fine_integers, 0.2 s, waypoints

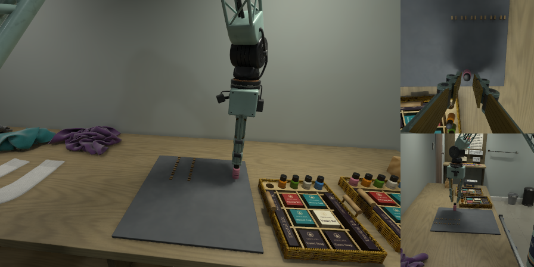R 559 -450 100, 0 0 -100, 94 -34 0, 30. Base. Camera -44 -251 442, 92 -10 -39, -10 -100 2
55943,-44974,10033,-25681,-18057,-25,3044,0,0,0

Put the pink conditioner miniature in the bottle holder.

55943,-44974,8232,-25691,-18060,-34,3044,-14,-31,3
